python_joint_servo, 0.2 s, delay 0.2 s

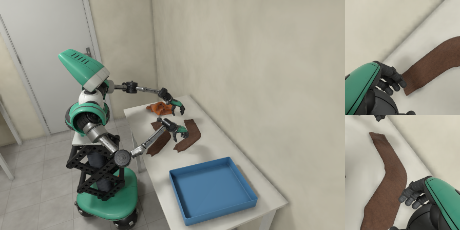R joints 49 40 -34 95 59 -71 -6, 585 -177 103, 3 2 -100, 80 60 4, 47, tips 15 17 124, 21 78 125, 4 80 125, -12 80 122, -28 82 109. L joints 72 31 -64 88 38 -77 53, 628 102 110, 2 0 -100, -100 -3 -2, 45, tips 15 -18 124, 21 -77 125, 4 -78 125, -12 -77 122, -27 -79 109. Torso joints 238. Base. Camera 375 -1350 1123, 12 81 -57, 99 -16 -3
right.servo_j([0.863, 0.697, -0.586, 1.664, 1.025, -1.241, -0.108])
right.gripper.move(0.047)
right.move_thumb(0.015, 0.017, 0.124)
right.move_index(0.021, 0.078, 0.125)
right.move_middle(0.004, 0.080, 0.125)
right.move_ring(-0.012, 0.080, 0.122)
right.move_little(-0.028, 0.082, 0.109)
left.servo_j([1.261, 0.534, -1.122, 1.540, 0.657, -1.347, 0.922])
left.gripper.move(0.045)
left.move_thumb(0.015, -0.018, 0.124)
left.move_index(0.021, -0.077, 0.125)
left.move_middle(0.004, -0.078, 0.125)
left.move_ring(-0.012, -0.077, 0.122)
left.move_little(-0.027, -0.079, 0.109)
torso.move(0.238)
base.move(0.000, 0.000, 0.000)

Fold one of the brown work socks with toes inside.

right.servo_j([0.827, 0.692, -0.595, 1.648, 1.008, -1.196, -0.124])
right.gripper.move(0.050)
right.move_thumb(0.015, 0.014, 0.124)
right.move_index(0.021, 0.079, 0.125)
right.move_middle(0.004, 0.079, 0.126)
right.move_little(-0.027, 0.082, 0.109)
left.servo_j([1.304, 0.351, -1.119, 1.113, 0.641, -1.145, 0.774])
left.gripper.move(0.033)
left.move_thumb(0.015, -0.023, 0.124)
left.move_index(0.021, -0.073, 0.125)
left.move_middle(0.004, -0.074, 0.125)
left.move_ring(-0.012, -0.075, 0.122)
left.move_little(-0.027, -0.077, 0.109)
